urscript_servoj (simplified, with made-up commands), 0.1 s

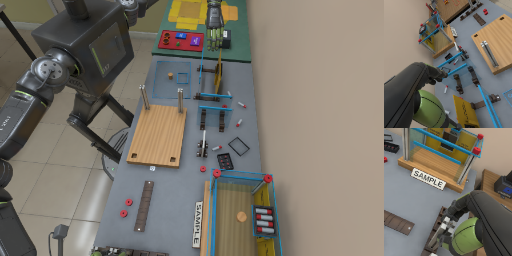R joints 48 81 -55 59 128 -66 -47, 433 -564 166, -9 30 -95, 96 30 0, 16, tips 16 28 124, 23 61 125, 6 59 125, -9 41 57, -21 40 52. L joints 71 86 -56 108 122 -73 -44, 390 332 314, 4 -7 -100, -42 90 -8, 96, tips 15 12 123, 21 -106 124, 4 -106 125, -13 -107 122, -28 -104 102. Torso joints 451. Base. Camera 635 -506 892, -19 52 -83, 92 39 3
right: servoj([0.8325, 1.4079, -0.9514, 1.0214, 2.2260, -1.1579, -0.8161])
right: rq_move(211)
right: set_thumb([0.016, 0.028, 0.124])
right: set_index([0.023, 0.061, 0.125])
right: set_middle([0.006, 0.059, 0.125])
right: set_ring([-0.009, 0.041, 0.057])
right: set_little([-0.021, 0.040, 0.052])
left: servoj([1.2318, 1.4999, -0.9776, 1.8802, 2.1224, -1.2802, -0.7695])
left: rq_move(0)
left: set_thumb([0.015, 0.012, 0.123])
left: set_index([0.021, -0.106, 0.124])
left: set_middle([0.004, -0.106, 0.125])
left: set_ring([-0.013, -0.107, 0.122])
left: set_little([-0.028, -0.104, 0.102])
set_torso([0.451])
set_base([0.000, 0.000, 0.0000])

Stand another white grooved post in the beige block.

right: servoj([0.8314, 1.4082, -0.9513, 1.0189, 2.2266, -1.1597, -0.8182])
right: rq_move(250)
right: set_thumb([0.016, 0.046, 0.119])
right: set_index([0.022, 0.054, 0.123])
right: set_middle([0.005, 0.047, 0.120])
right: set_ring([-0.010, 0.043, 0.056])
right: set_little([-0.022, 0.042, 0.051])
set_base([0.000, 0.000, 0.0001])
